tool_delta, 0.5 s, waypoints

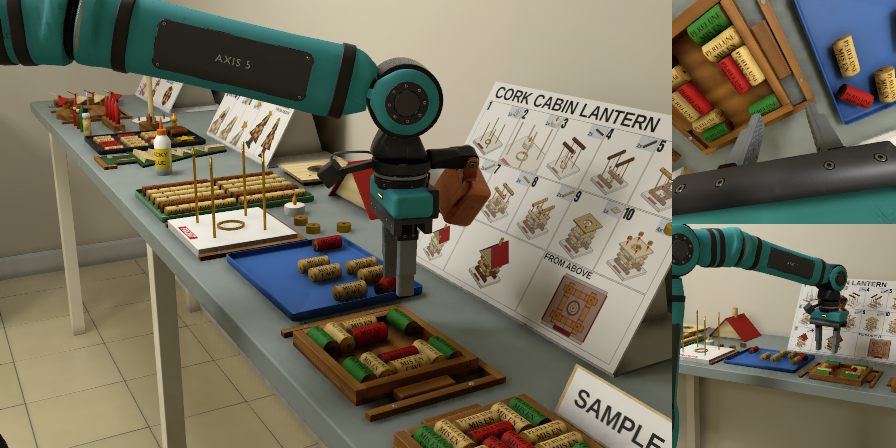R 77 366 910, 0 100 0, -21 0 98, 50. Camera 431, 0 31 95, 100 0 0

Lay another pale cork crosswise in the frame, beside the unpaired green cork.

R494612500500500620500
